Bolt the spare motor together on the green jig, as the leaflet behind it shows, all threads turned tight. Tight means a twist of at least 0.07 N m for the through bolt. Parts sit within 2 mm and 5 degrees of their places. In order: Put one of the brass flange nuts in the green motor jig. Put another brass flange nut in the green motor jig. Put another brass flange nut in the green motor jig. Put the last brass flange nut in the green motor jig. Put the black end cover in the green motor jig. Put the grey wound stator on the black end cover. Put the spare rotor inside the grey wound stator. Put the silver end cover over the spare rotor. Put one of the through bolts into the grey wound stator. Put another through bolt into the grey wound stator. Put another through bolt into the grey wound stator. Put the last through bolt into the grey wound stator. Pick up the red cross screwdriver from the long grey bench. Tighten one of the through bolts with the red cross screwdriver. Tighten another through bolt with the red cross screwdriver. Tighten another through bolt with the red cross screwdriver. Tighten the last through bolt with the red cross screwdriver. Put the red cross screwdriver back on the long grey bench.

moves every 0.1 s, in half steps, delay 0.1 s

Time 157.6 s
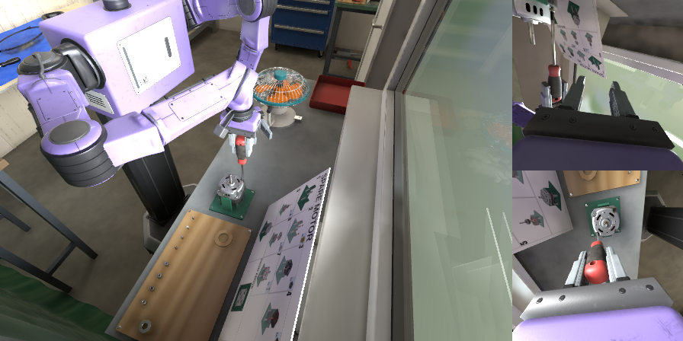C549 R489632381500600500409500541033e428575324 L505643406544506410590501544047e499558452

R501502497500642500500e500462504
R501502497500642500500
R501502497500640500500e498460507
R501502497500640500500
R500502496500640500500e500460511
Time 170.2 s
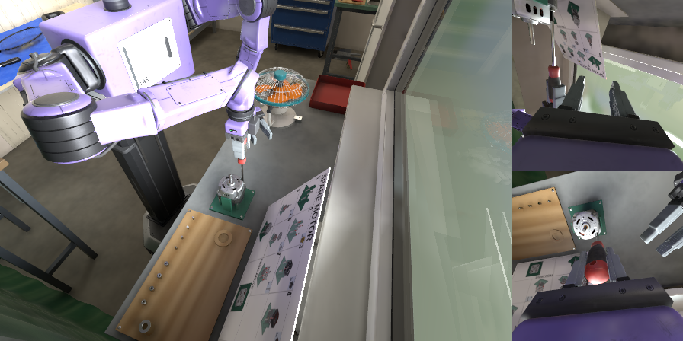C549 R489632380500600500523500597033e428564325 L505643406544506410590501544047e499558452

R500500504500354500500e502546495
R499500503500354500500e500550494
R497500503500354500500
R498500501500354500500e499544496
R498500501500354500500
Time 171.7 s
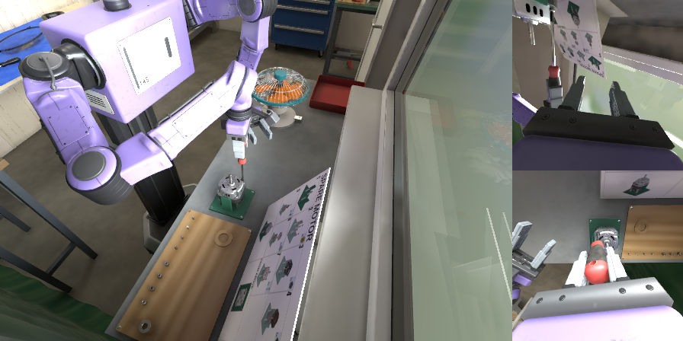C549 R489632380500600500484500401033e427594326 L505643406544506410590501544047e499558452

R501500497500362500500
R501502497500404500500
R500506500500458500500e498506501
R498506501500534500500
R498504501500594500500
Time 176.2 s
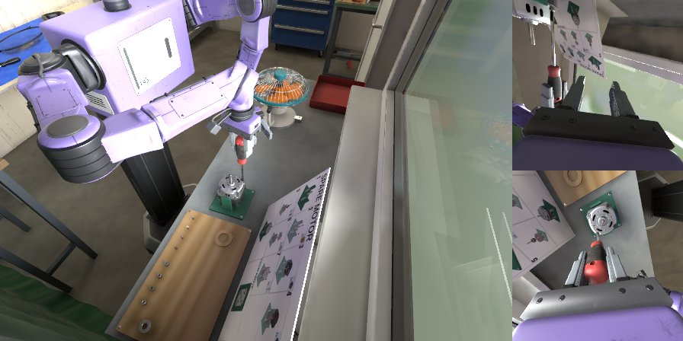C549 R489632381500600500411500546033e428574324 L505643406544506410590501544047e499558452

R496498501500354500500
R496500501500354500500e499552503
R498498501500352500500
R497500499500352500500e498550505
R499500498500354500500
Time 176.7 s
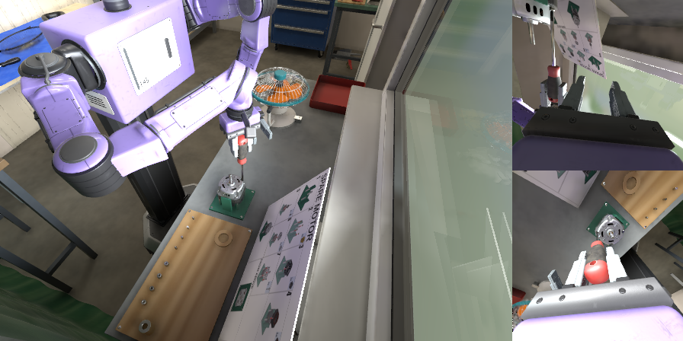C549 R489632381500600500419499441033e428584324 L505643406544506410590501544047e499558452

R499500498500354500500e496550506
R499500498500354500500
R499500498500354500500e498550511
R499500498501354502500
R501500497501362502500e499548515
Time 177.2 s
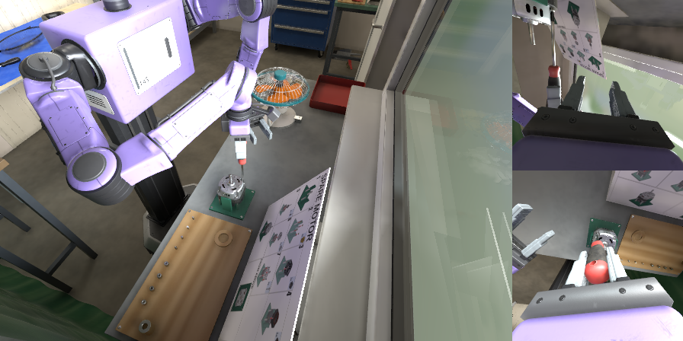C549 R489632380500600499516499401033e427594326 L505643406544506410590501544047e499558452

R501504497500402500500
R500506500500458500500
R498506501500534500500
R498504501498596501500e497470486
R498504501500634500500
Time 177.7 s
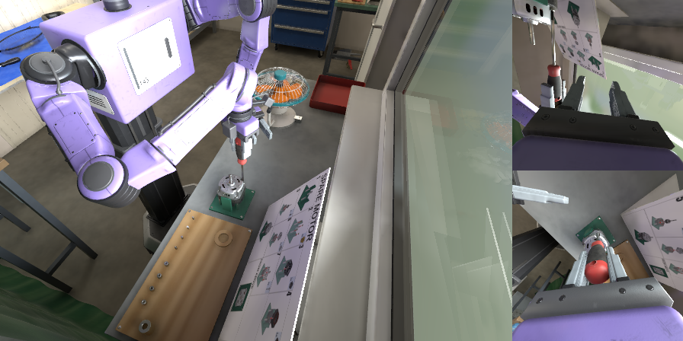C549 R489633380500600500567500426033e427600328 L505643406544506410590501544047e499558452

R499502503500646500500e499456485
R501502502498648501500
R501502502498648501500e503458492
R503502501501648502500
R503502501500648500500e502460495
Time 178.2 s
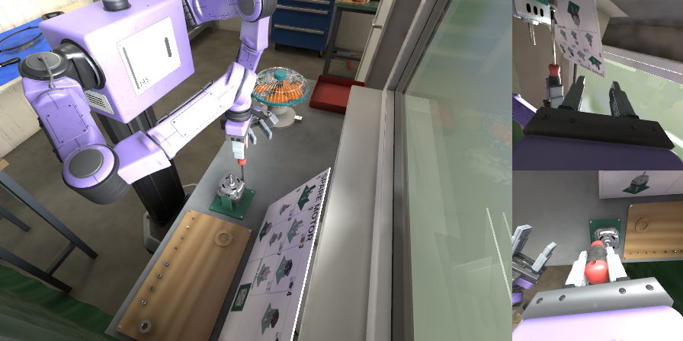C549 R489633381500600500469500405033e427590325 L505643406544506410590501544047e499558452

R503502501500648500500
R503502501498648501500e500458496
R503502501498650501500
R502502499498650501500e504462499
R502502499500648500500
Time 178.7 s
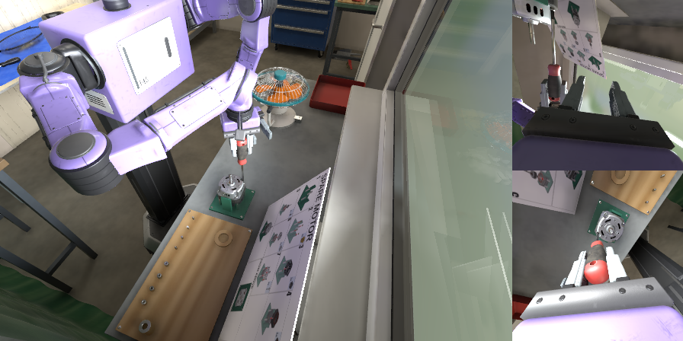C549 R489633381500600500401500487033e428581324 L505643406544506410590501544047e499558452

R501502497500648500500e501462502
R503502497500648500500
R503502497500648500500e502458506
R501502497500648500500
R501502497498648501500e500460506
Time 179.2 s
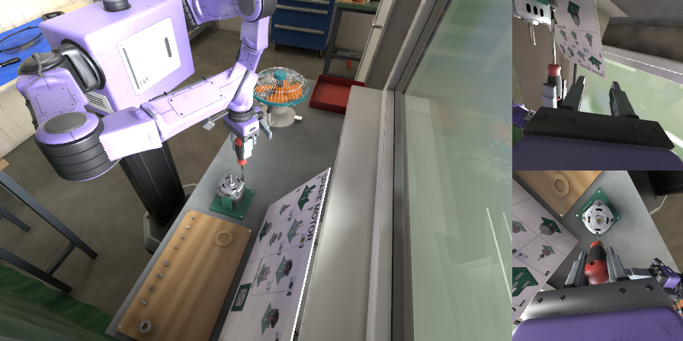C549 R490633381500600500445500584033e428571324 L505643406544506410590501544047e499558452

R501502497500650500500
R500502496500650500500e499458509
R499502496500648500500
R499502498498640501500e501460513
R499502498498598501500
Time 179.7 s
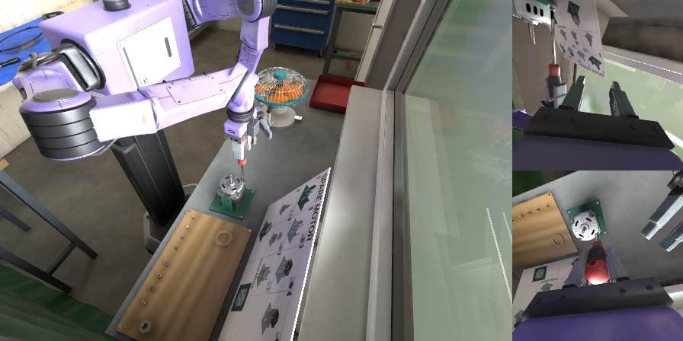C549 R490633380500600500552500585033e428561326 L505643406544506410590501544047e499558452

R499502498500552500500
hold
hold
hold
R502498499498490501500
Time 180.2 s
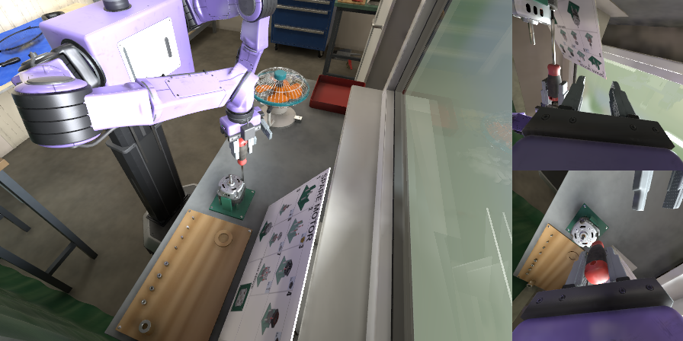C549 R489633380500600500584500555033e427557327 L505643406544506410590501544047e499558452

R503496501498476501500
R503494501498436501500
R501494502500394500500e501530491
R501496502499366498500e499544485
R499500503500356500500
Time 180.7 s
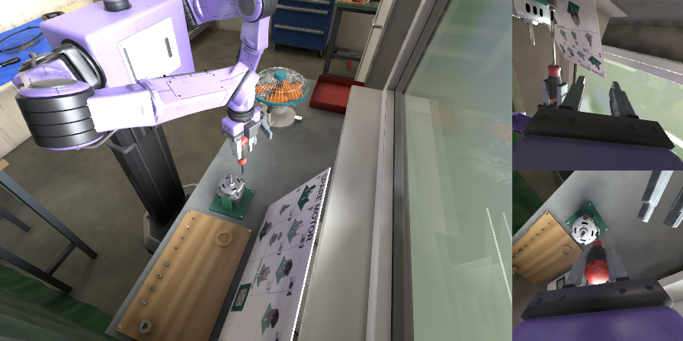C549 R490632380500600500562500578033e428559327 L505643406544506410590501544047e499558452

R501500502500354500500e503550490
R501500504500354500500
R500500504500354500500e502552493
R497500503500354500500
R496500501500354500500e498546494
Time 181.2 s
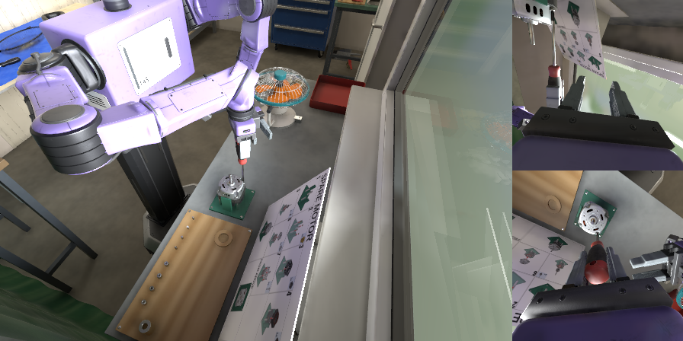C549 R490632381500600500459500591033e428570324 L505643406544506410590501544047e499558452

R498498501500354500500
R498500501500354500500e499546498 Le500500500
R498500501500354500500
R496500501500354500500e498550501
R496500500500354500500
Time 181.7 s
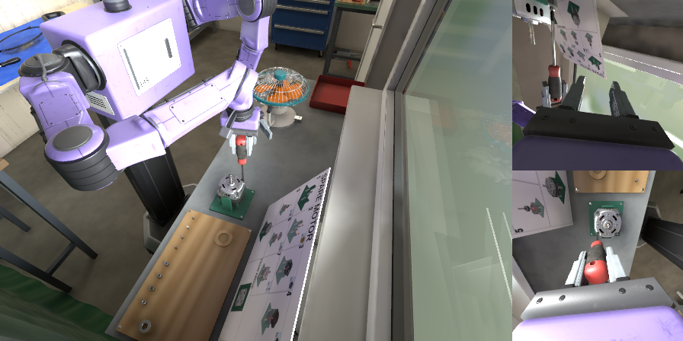C549 R489632381500600500400500504033e428579324 L505643406544506410590501544047e499558452

R497500499500354500500e500548504
R497500499500354500500
R497500499500354500500e498548507
R499498498500354500500
R499500498500354500500e498552511
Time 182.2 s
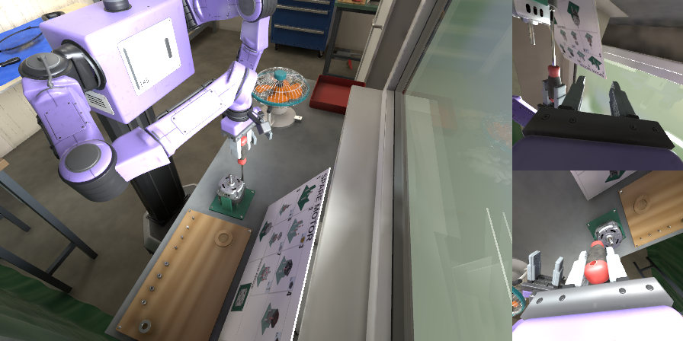C549 R489632381500600500442500418033e428589325 L505643406544506410590501544047e499558452

R501500497500352500500
R499500498500352500500e499552515
R501500497500362500500
R500504500500404500500
R500506500500458500500
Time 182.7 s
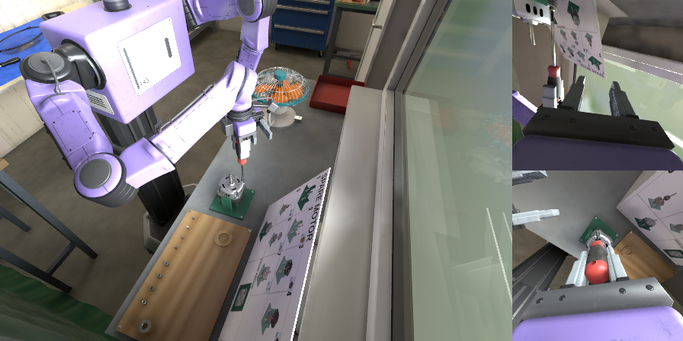C549 R489632380500600500556500417033e427599327 L505643406544506410590501544047e499558452

R500506500500534500500e497498497
R498504501500594500500
R498504501500634500500e499462485
R499502503500646500500
R501502502500648500500e502454489
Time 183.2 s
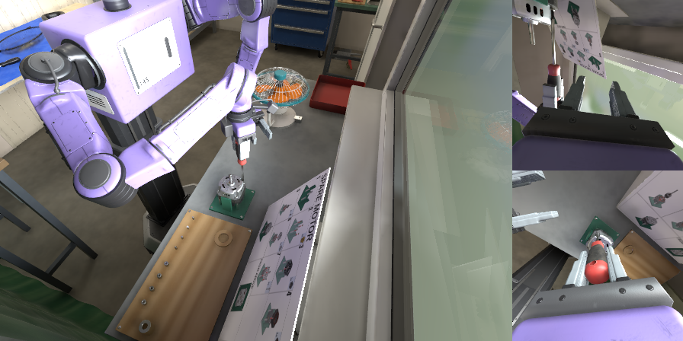C549 R489633380500600500535500406033e427598327 L505643406544506410590501544047e499558452

R501502502498648501500
R501502502499650503500e504460494
R503502501500650500500
R503502501500648500500e502458495
R503502501500648500500
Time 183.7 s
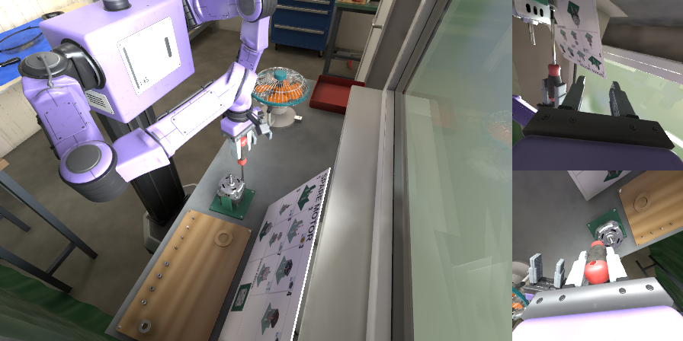C549 R489633381500600500430500428033e427588324 L505643406544506410590501544047e499558452

R503502501500648500500e501460497
R502502499500648500500
R504502499501648502500e500460500
R504502499501648502500e503458503
R504502499500650500500
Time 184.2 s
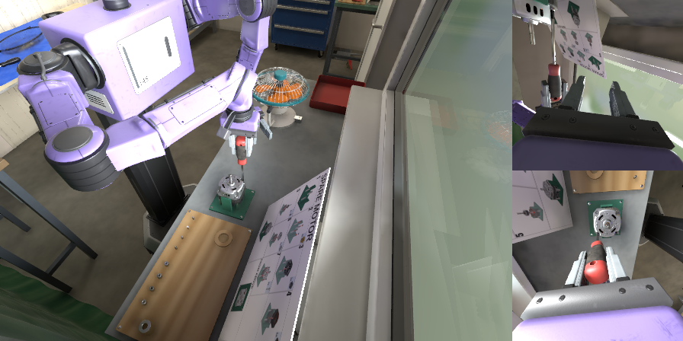C549 R489633381500600500405500531033e428578324 L505643406544506410590501544047e499558452

R502502499498648501500e501460504
R501502497500648500500
R501502497500648500500e500460506
R500502496500650500500
R499502496500650500500e499458509
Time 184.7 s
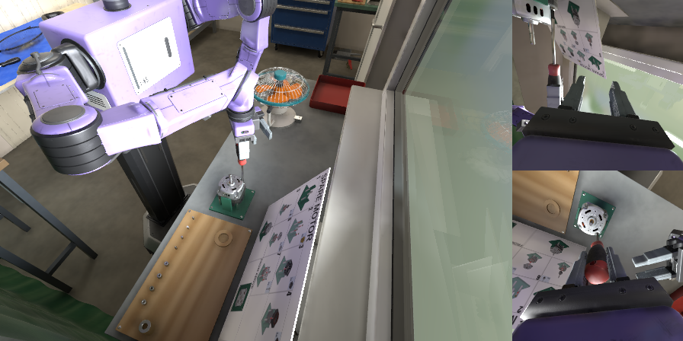C549 R490633380500600500487500599033e428568325 L505643406544506410590501544047e499558452

R499502496500648500500
R499502498500640500500e500462511
R499502498498598501500
R500502500498552501500
hold
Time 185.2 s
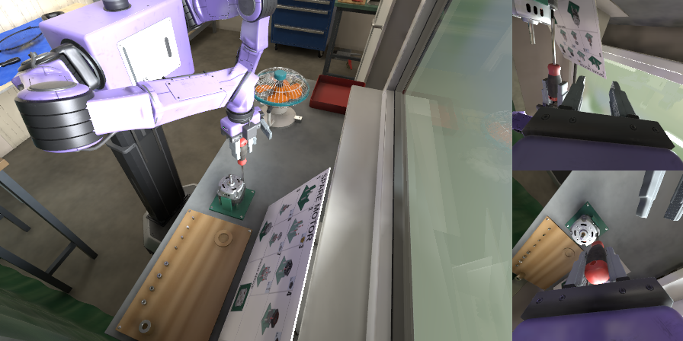C549 R489633380500600500575500566033e428559327 L505643406544506410590501544047e499558452

R499502498500502500500
hold
hold
R500498500500490500500
R502496499498476501500
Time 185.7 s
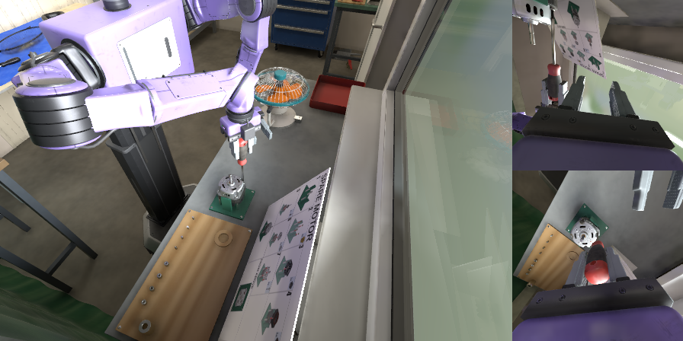C549 R489633380500600500584500555033e427558327 L505643406544506410590501544047e499558452

R503494501498436501500e502520495
R503494501500396500500
R501498502500366500500e499544487
R501500502500356500500
R499500503500354500500e500552489
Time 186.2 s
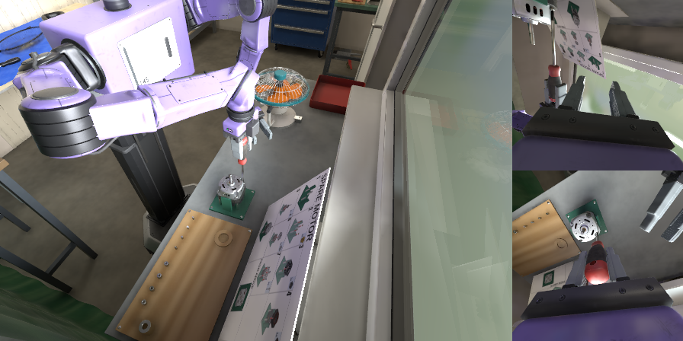C549 R490632380500600500554500584033e428562326 L505643406544506410590501544047e499558452

R500498504500354500500
R500500504500354500500e499548492
R499500503500354500500
R498500501500354500500e498546494
R498500501500354500500
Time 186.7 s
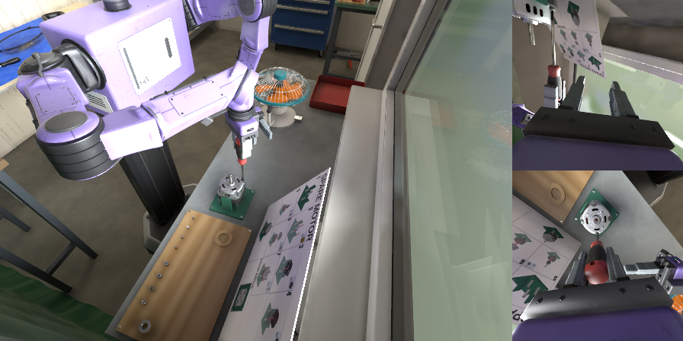C549 R490632381500600500440500580033e428572324 L505643406544506410590501544047e499558452

R496500501500354500500e500548500
R496500501500354500500
R496500501500354500500e498546501
R498500501500354500500e499546503
R497500499500354500500
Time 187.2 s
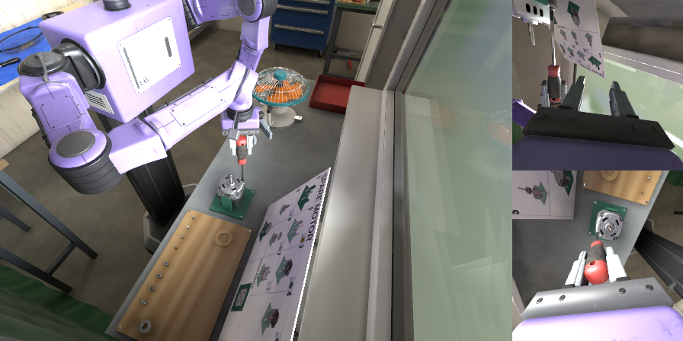C549 R489632381500600500402500482033e428582324 L505643406544506410590501544047e499558452

R497498499500352500500e498546505
R497500499500354500500
R499500498500354500500e497550510
R499500498500354500500
R499500498500354500500e499552515
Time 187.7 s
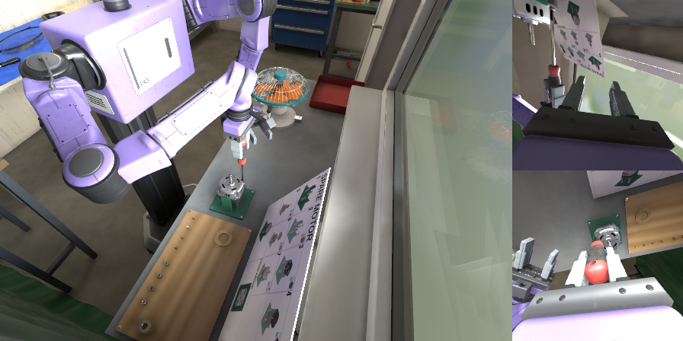C549 R489632381500600500462500408033e427592325 L505643406544506410590501544047e499558452

R499500498500354500500
R501500497500362500500
R501502497500402500500
R500506500500458500500e498504501
R500506500500534500500
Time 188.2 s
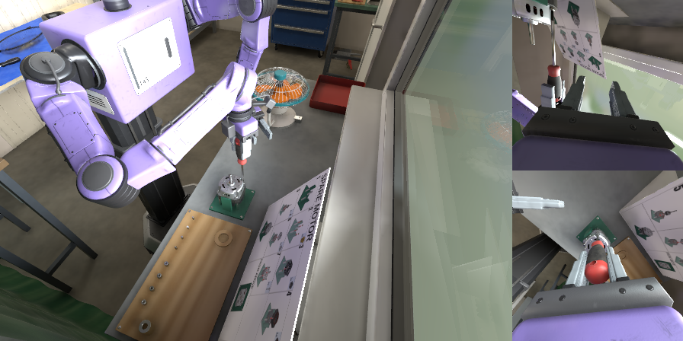C549 R489633380500600500568500426033e427601328 L505643406544506410590501544047e499558452

R498504501500594500500
R498504501500632500500e501456485
R499502503500646500500
R501502502498648501500e503458490
R501502502499648503500
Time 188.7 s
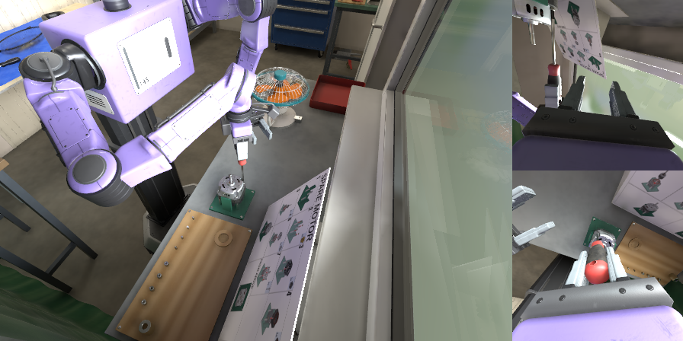C549 R489633380500600500513500401033e427594325 L505643406544506410590501544047e499558452

R503502501501650502500e502456493
R501502502500650500500e502456495
R501502502498648501500
R503502501498648501500e504456499
R503502501501648502500
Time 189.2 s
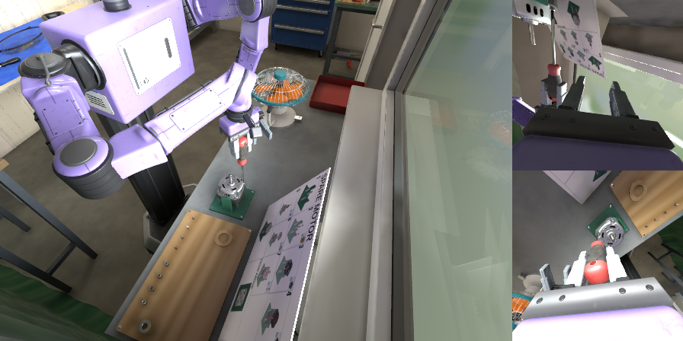C549 R489633381501600500416500446033e427584324 L505643406544506410590501544047e499558452

R504502499501650502500e503462501
R502502499500650500500
R502502499500648500500e504462505
R502502499498648501500
R504502499501648502500e502460506
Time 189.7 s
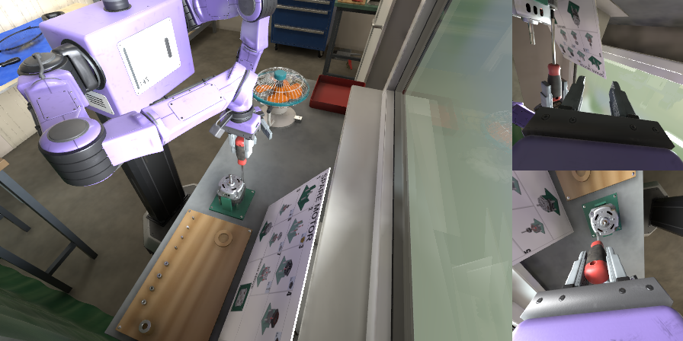C549 R489633381501600500415500552033e428574324 L505643406544506410590501544047e499558452

R503502497501650502500
R500502496500650500500e498462505
R499502496500650500500
R499502496500648500500e500460511
R499502498500648500500
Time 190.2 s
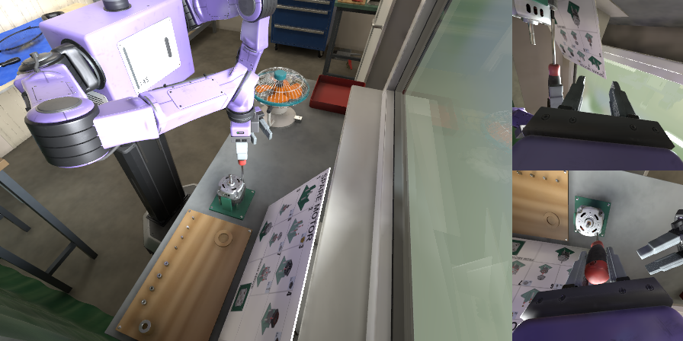C549 R490633380500600500510500600033e428565325 L505643406544506410590501544047e499558452

R499502498498640501500e501458515
R499502498498600501500
R499502498500552500500
hold
hold
